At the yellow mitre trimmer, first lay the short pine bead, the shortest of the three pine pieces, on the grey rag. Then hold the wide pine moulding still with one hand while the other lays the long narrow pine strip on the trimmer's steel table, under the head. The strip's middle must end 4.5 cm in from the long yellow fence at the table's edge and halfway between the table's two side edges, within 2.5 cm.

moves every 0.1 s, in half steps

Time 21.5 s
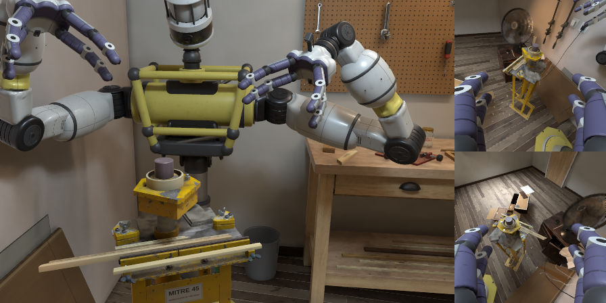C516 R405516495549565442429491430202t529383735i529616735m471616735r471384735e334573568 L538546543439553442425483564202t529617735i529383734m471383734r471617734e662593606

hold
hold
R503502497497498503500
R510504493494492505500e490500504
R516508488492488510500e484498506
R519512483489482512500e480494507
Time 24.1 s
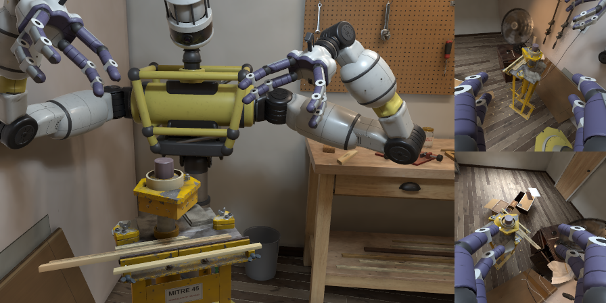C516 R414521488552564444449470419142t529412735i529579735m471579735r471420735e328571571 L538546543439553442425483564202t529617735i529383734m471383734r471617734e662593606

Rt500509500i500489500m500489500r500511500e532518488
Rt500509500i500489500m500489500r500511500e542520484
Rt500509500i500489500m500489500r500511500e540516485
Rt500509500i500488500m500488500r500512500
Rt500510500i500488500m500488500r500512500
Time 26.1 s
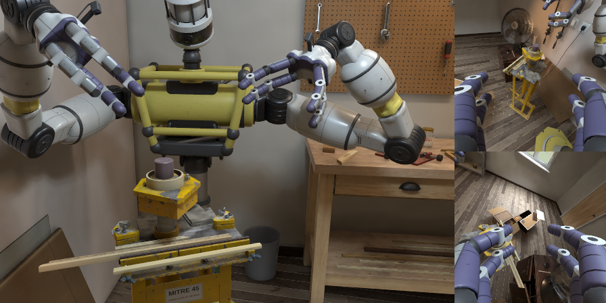C516 R442527465573550453481449416085t529445735i529555735m471555735r471445735e344578566 L538546543439553442425483564202t529617735i529383734m471383734r471617734e662593606

R505516479483484496500
R502508490490492498500
hold
hold
hold
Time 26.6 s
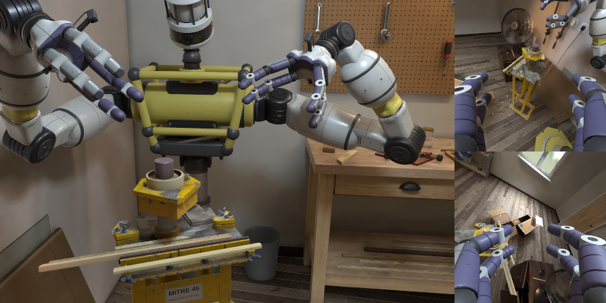C516 R442528463576547454485444418085t529445735i529555735m471555735r471445735e344582566 L538546543439553442425483564202t529617735i529383734m471383734r471617734e662593606

Re511508498
Re533514492
R503500500e550522490
Re560522489
Re563518489
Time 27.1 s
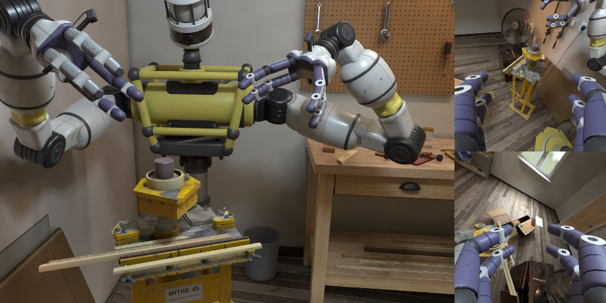C516 R442528463576546454485444418085t529445735i529555735m471555735r471445735e353586564 L538546543439553442425483564202t529617735i529383734m471383734r471617734e662593606

Re564516491
Re568516492
Re564510493
Re563506495
Re551504497
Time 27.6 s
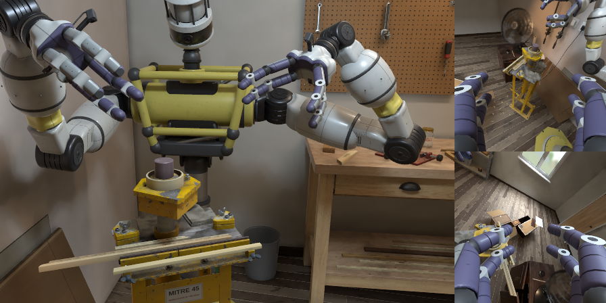C516 R442528463577546455485444419085t529445735i529555735m471555735r471445735e369590562 L538546543439553442425483564202t529617735i529383734m471383734r471617734e662593606

R501502499
hold
hold
hold
hold
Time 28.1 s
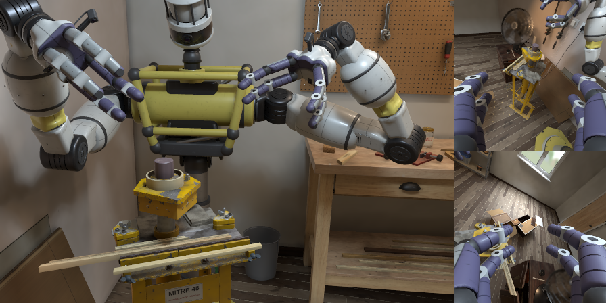C516 R442528463576546454485444419085t529445735i529555735m471555735r471445735e372590562 L538546543439553442425483564202t529617735i529383734m471383734r471617734e662593606

R497508500499498501500
R494518500497496503500
R489534499491494505500 L500500500
R486546499488490508500
R480562499485486511500
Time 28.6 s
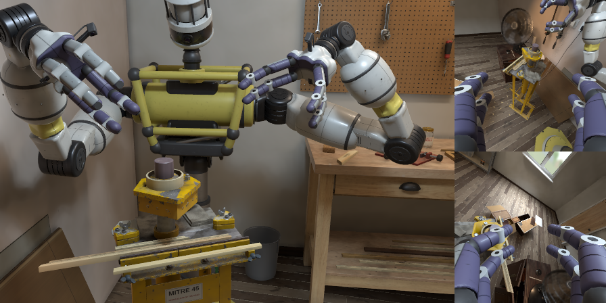C516 R440536463576547455492438422085t529445735i529555735m471555735r471445735e370595563 L538546543439553442425483564202t529617735i529383734m471383734r471617734e662593606

R477574499482484513500
R473586497478482514500
R472594499477480516500
R470598497475480517500
R472594496478480517500
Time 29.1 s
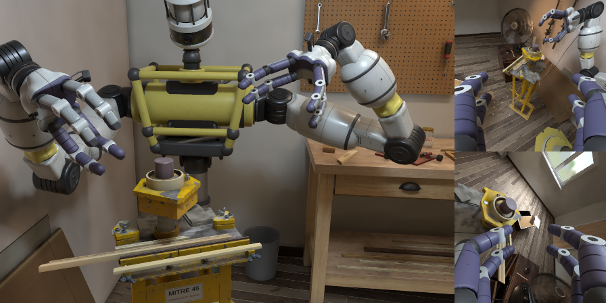C516 R433559462576548456514423438085t529445735i529555735m471555735r471445735e362612568 L538546543439553442425483564202t529617735i529383734m471383734r471617734e662593606

R472594496476478519500
R472592496476478519500
R473592497478480517500e475548526
R475590496478480517500e477546526
R478588496476480519500
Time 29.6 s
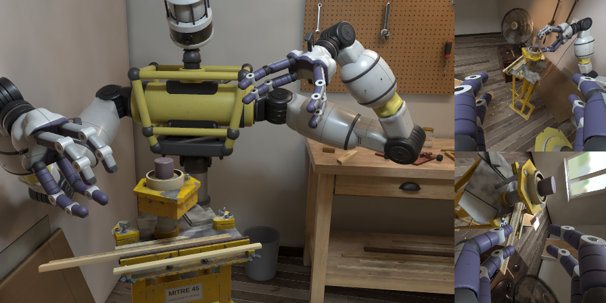C516 R426583462576551460537415462085t529445735i529555735m471555735r471445735e354625575 L538546543439553442425483564202t529617735i529383734m471383734r471617734e662593606

R478590496476480519500
R482582495479484516500
R489578494481484515500
R500570492485488513500
R508566488488490511500
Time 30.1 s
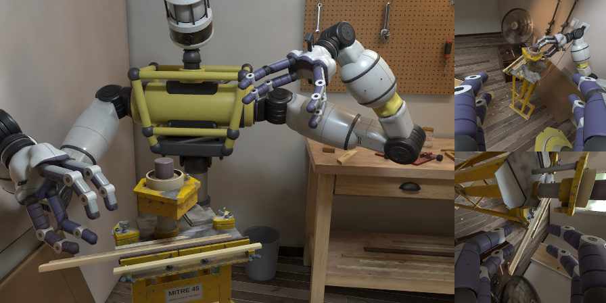C516 R424604460575554461552416484085t529445735i529555735m471555735r471445735e348634581 L538546543439553442425483564202t529617735i529383734m471383734r471617734e662593606

R518556487493494507500
R525550483496498504500
R531538483497500503500
R532532485497500500500
R530526486496500498500
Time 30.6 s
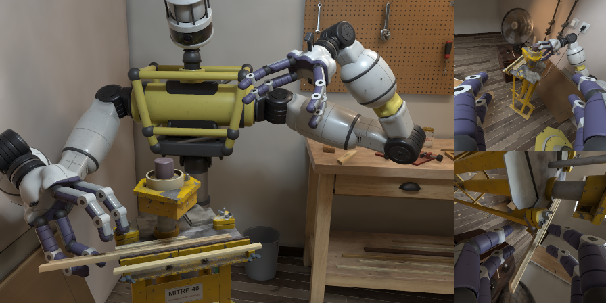C516 R431615456575554461554417489085t529445735i529555735m471555735r471445735e351638583 L538546543439553442425483564202t529617735i529383734m471383734r471617734e662593606

R530522486496502498500
R526516487495502497500
R522512491495500497500
R515508492495500497500
R513506494
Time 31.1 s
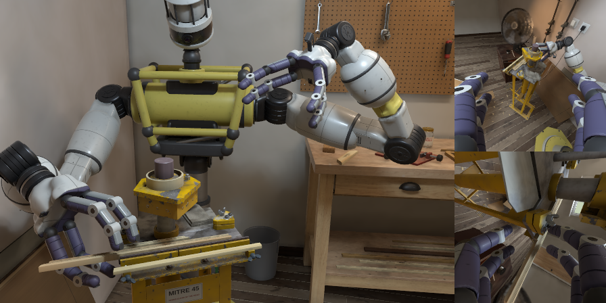C516 R437618453576550459552415493085t529445735i529555735m471555735r471445735e355641584 L538546543439553442425483564202t529617735i529383734m471383734r471617734e662593606

R512504495
R509504498499500499500
hold
hold
hold
hold
